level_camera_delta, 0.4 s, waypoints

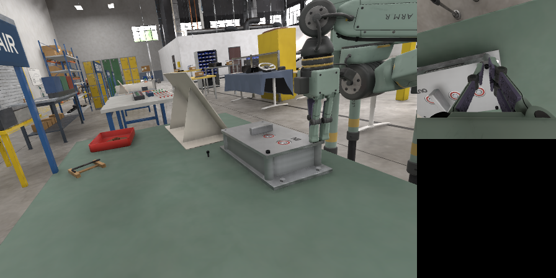R 237 186 531, 1 100 1, 11 1 -99, 11. Base. Camera 1139, -4 30 95, 99 12 0

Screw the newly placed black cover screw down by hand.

R496499499499502501512 B500500500
